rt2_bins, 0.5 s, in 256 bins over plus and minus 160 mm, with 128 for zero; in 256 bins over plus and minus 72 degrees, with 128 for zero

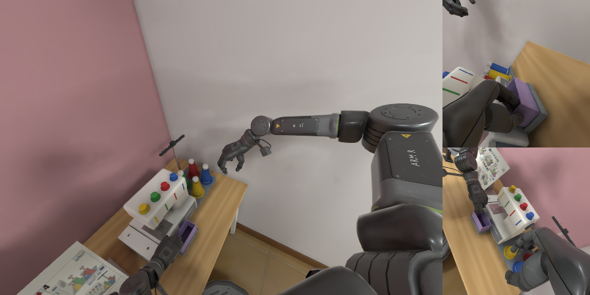R 447 -207 314, 0 0 -100, 25 97 0, 34, tips 14 22 124, 24 71 126, 6 71 125, -10 41 66, -21 39 60. L 325 79 68, 39 -1 -92, -60 75 -26, 0, tips 15 -40 125, 23 -54 125, 6 -53 125, -10 -43 56, -22 -42 51. Base. Camera 71 -29 780, 72 -26 -64, -33 -94 0

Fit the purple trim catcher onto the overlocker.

0 128 128 128 128 128 128 165 128 128 128 128 128 128 128 128 128 128 128 128 128 128 128 128 129 127 127 128 128 244 126 141 132 129 120 130 129 118 132 128 128 128 128 128 128 128 128 128
